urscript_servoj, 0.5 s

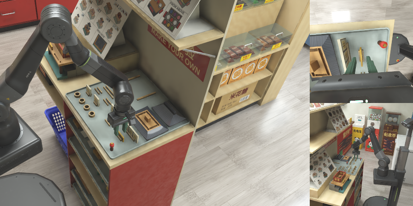R joints 32 43 89 0 48 67, 439 -318 51, 0 0 -100, -99 16 0, 30. Torso joints 487. Base. Camera -240 -1009 1179, 57 44 -69, 70 -70 12
servoj([0.5654, 0.7546, 1.5577, 0.0000, 0.8303, 1.1698])
rq_move(185)
set_torso([0.487])
set_base([0.000, 0.000, 0.0000])

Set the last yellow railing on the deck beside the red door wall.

servoj([0.5653, 0.7883, 1.5661, 0.0000, 0.7871, 1.1699])
